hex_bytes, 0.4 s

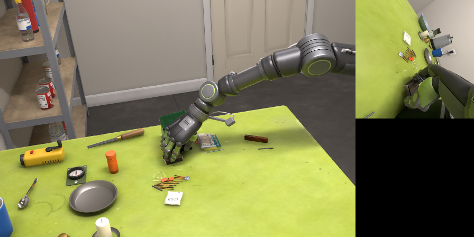R -59 735 1069, -25 93 26, -74 -1 -67, 50, tips 16 17 113, 25 83 114, 7 83 114, -11 83 112, -28 82 97. Camera 764, -4 50 87, 100 9 0

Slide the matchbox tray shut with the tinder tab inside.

8448348007F57AAA426E68048287F98007EB8007FD7F27FD8008008007FE80C800
